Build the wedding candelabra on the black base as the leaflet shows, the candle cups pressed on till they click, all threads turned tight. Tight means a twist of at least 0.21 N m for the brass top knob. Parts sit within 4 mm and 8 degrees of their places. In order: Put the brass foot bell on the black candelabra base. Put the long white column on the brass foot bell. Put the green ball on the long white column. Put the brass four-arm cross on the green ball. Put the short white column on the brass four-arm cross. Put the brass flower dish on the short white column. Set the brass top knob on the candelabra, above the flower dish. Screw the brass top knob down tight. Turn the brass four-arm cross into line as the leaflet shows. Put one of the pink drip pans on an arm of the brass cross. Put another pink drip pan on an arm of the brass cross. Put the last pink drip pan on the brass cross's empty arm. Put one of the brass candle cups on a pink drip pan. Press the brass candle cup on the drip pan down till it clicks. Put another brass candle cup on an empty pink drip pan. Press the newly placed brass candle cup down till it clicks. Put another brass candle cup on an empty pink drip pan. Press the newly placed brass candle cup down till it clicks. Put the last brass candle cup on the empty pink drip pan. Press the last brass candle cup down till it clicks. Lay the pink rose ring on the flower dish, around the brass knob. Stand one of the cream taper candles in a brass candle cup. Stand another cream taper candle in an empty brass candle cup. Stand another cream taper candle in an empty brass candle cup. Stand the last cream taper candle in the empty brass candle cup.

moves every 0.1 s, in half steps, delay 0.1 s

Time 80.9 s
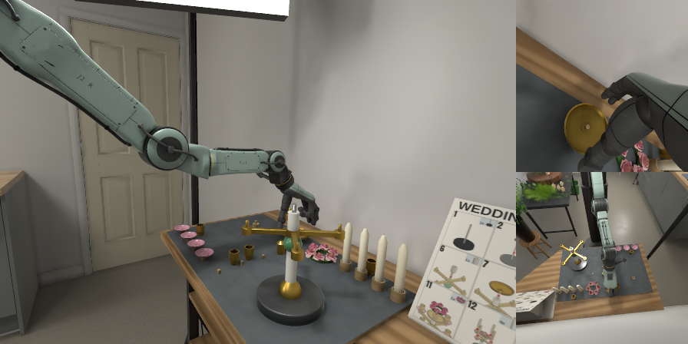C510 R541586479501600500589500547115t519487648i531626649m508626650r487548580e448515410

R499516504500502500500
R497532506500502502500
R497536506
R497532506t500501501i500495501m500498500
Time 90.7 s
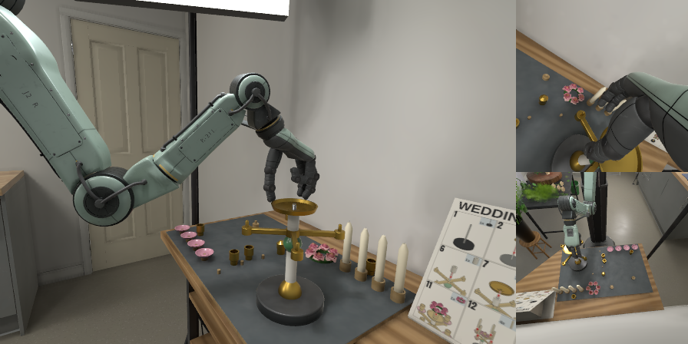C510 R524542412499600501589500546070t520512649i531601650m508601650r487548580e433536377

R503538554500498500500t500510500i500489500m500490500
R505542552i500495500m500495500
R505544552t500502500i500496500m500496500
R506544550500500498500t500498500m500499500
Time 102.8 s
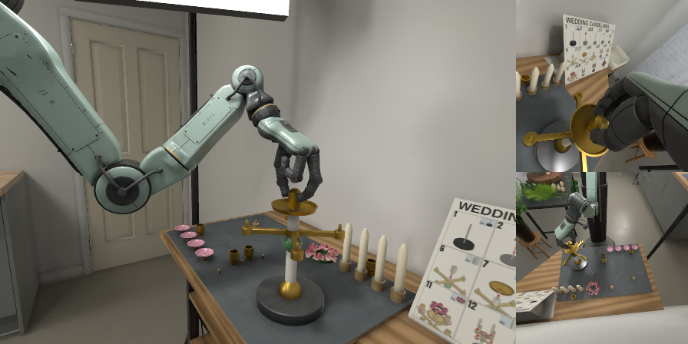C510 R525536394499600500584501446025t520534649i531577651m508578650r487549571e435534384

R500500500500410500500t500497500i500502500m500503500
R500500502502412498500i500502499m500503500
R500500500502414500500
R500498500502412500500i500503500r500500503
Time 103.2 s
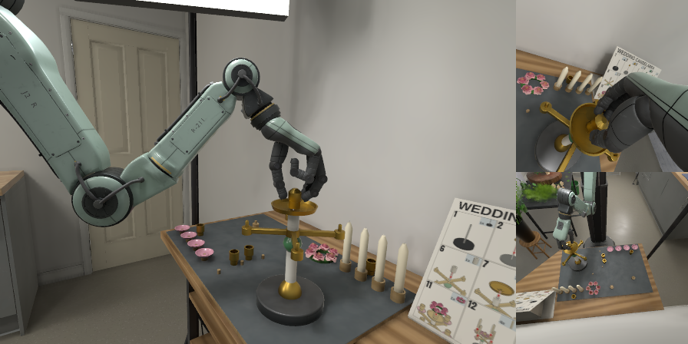C510 R525536394500600499600500509030t519531649i531579650m508581650r487549571e433536375

R500498500502410500500r500500506
R500498498502406500500t500503500i500498500m500498500r500500508
R502498500502406500500t500506500i500494500m500496500
R502498500502412500500m500496500r500500503
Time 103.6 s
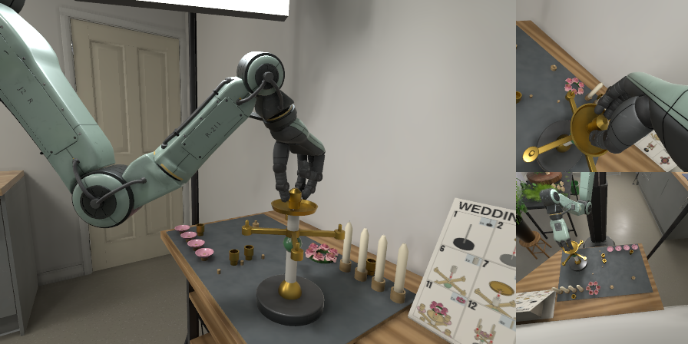C510 R525536394500600499572501570031t520531649i531581650m508581650r487549577e440533368

R500498500502444500500t500501500i500499500m499500500
Rt500504498i499500499m500500499r500500499
Rt500508498i499498499m500498499r500500496
Rt500510497i499497499m500496499
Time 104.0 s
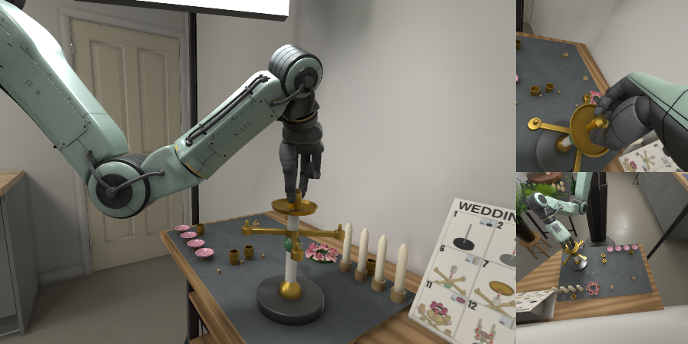C510 R525536394500600499537500593025t520534649i531577650m508579649r487549579e448528366

R500498502502506500500r500500496
R502498502500540500500t501509498i500496499m500496499r500500497
R500500502500576500500r500500497
R500500502500590500500r500501497
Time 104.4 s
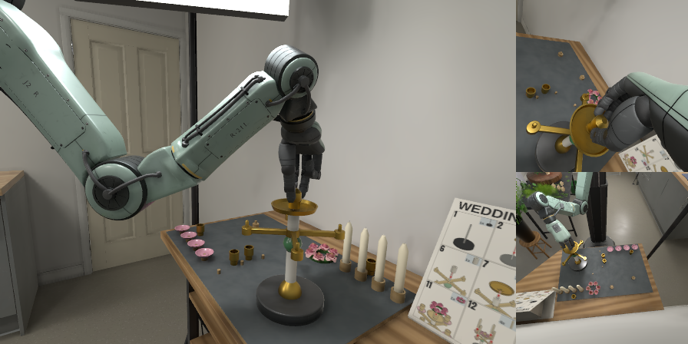C510 R525536394500600500548500587023t520536648i531576649m508578649r487549574e445529366

R500500500500592500500r500501497
R500500500498590498500t501509498r500501497
R500500500498588498500
R500498500498588500500r500501497
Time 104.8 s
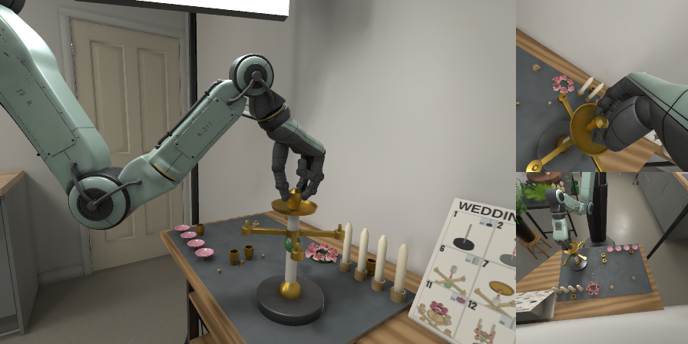C510 R525536394500600500593500537022t520536648i531576649m508578649r487550571e435535372

R500498500498588500500
R500500500498588500500
R500500498498590500500
R500500498498586500500t501506499i499497500m500497499r500501500
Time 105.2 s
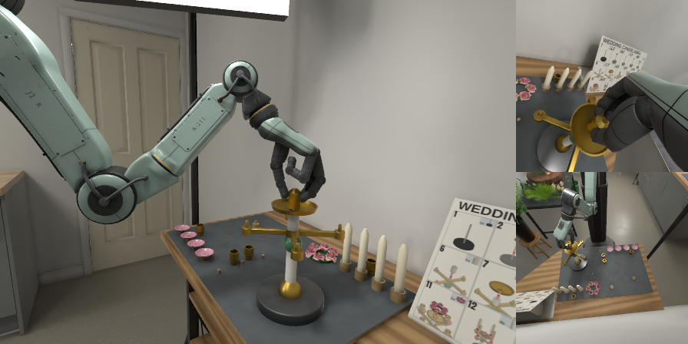C510 R525536394499600500596501471022t520536648i531576650m508578649r486551568e433535380

R500498498498550500500t500502500i500499500m500499500r500501500
R500498498498506500500t499500500i500500499m500501500r500499500
R500500498500460500500t500499500i500501500r500499500
R498500498500424500500i500501500m500501500
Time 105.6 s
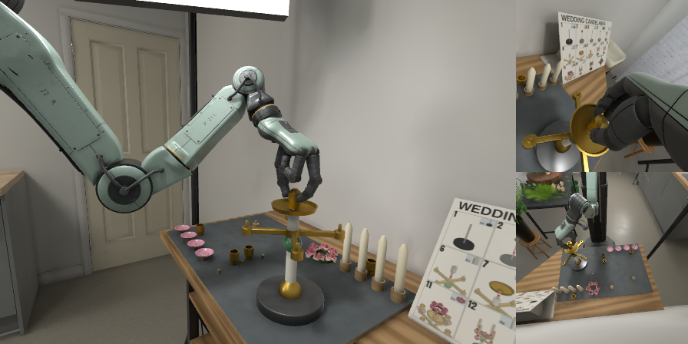C510 R525536394500600500578500438024t520535649i531577650m508579650r487551568e436533386

R498498498500410500500t500499499i500501500m500502500
R500500498502410500500t500498500i500502500m500503500
R502500500502412500500t500498500i500502500m500502500
R500498500502414498500m500501500
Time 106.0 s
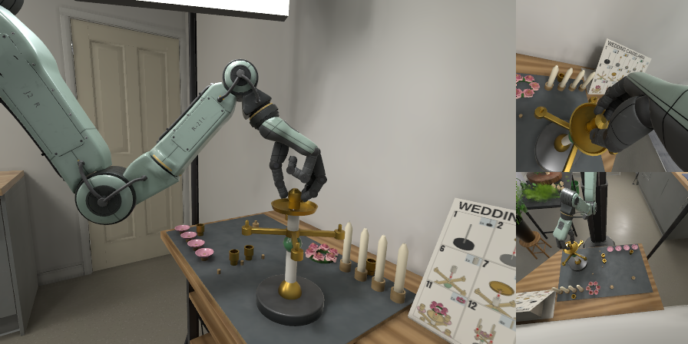C510 R525536394499600499600501494027t520534648i531579650m508581650r487551568e433536377

R500498500502412498500t500498500r500499504
R500498500502408500500r500499506
R500498500502406500500t499502500i499498500m500498500r500498511
R502498500502406500500t500505500i499495500m500495500
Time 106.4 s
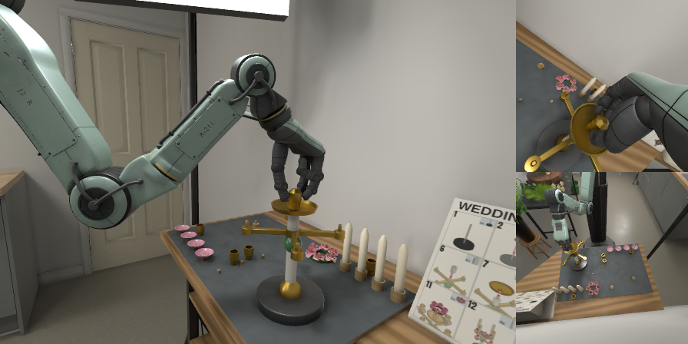C510 R525537394500600498582501557031t520531649i531581650m508582650r487550571e438534370

R502498500502416502500
R500498500504452499500t499500500i500500499m500501500
R500498500504496499500t499504499i500500499m500500499
R498498500500544500500t500508498i500498499m500498499r500500497
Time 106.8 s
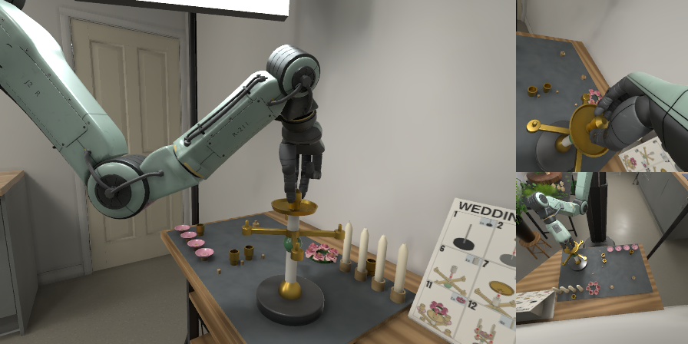C510 R525537394500600499539500592025t520534649i531577650m508578650r487548579e447528366

R498498502500578500500t501510498i499496500m500496499r500500496
R498500502500590500500
R500500502500592500500t502509498i499495499m500496499r500500497
R500500502500592498500t502509498m499495499r500500497
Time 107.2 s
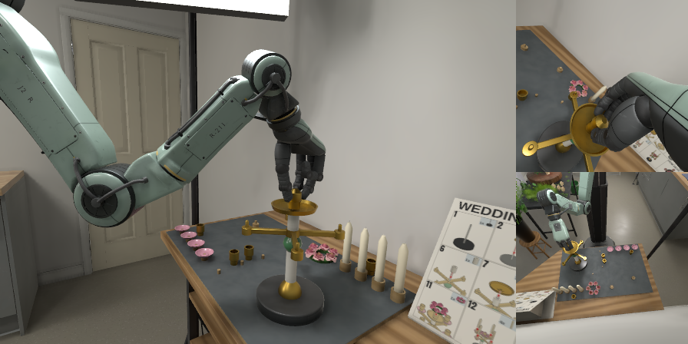C510 R525536394499600500578501563023t519536648i530577650m508578649r487548576e439533369

R500500500498588498500r500500497
R500500500498586500500r500501497
R500500500498588500500r500501497
R500500500498590500500
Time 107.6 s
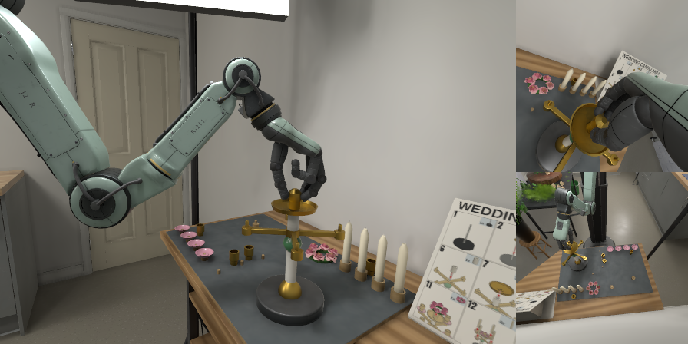C510 R525536394499600500600501500022t519536648i531577650m508578650r487549572e433536376

R500500500498592500500r500501497
R500500500498576500500t501505499i500497499m500498499r500500499
R500500498498538500500t500501500i500499500m500499500r500500501
R500498498498492500500t500499500i500501500m500501500
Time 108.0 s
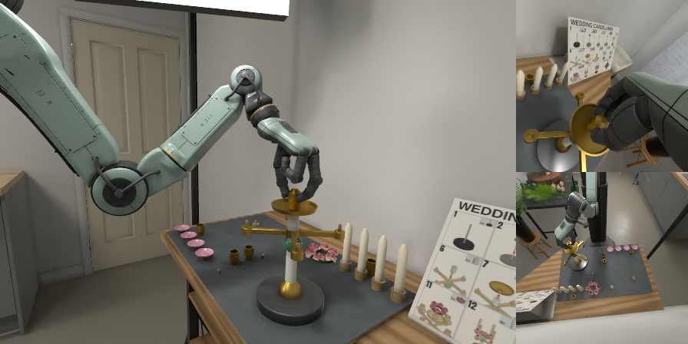C510 R525536394500600500579500439022t519536649i531577650m508577650r487550569e436533385

R500500498500446500500
R498500498500418500500t500499500i500501500m500501500
R498498498500410500500i500501500m500502500
R500498500502412500500t500497500i500503500m500503500
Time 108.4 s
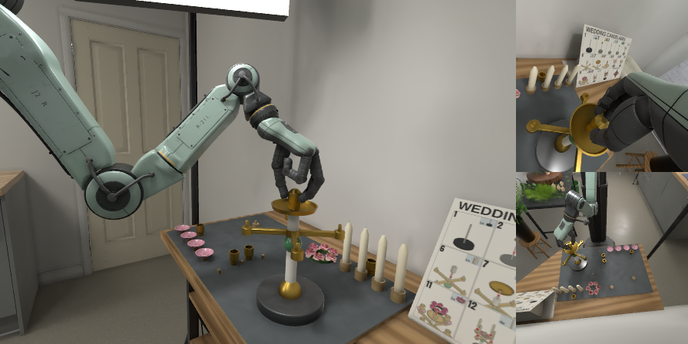C510 R525537394499600499594500466026t520534649i531579650m508579650r487550571e433535381

R500500502502414500500
R500500500502414498500m500501500r500500501
R500498498502410500500r500499504
R500498500502408500500r500499506
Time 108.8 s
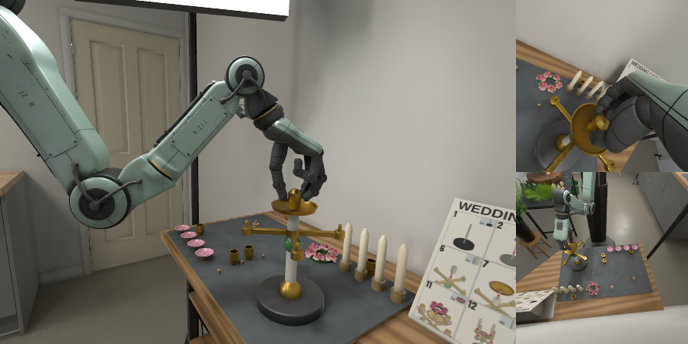C510 R525537394500600499595501531031t519531649i531581650m508581650r487550571e434536373

R502498500504406499500t500504500i500497500m501497500r500499508
R502500500502406500500t500505500i500495500m501495500
R502498498502424500500
R500496500502460500500i499500500m500500499
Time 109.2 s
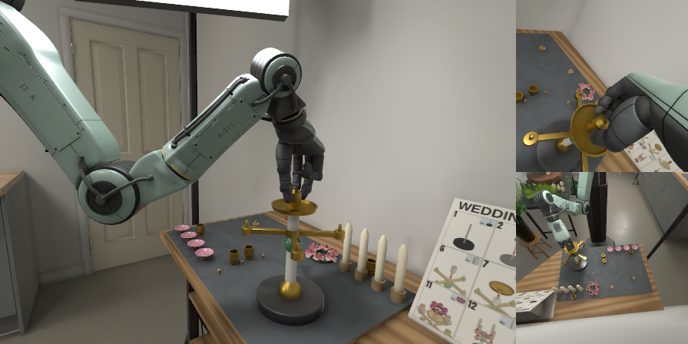C510 R525537394500600499552501585026t520534649i531579650m508579650r487548579e444530367

Rt500506498i499499499m500499499r500500498
Rt500510497i499497499m499497498r500500496
hold
R500500502500518500500m500495499r500500496
